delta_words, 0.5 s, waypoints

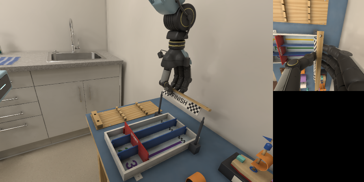R 175 235 541, 11 99 4, 87 -12 48, 6, tips 0 -15 174, 30 14 177, 0 14 178, -30 15 177. Camera 1217, 3 42 91, 100 -6 0

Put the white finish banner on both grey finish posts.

R down 8 near 1 tipaway 0 close 6t500521490i500488495m500486495r500488495
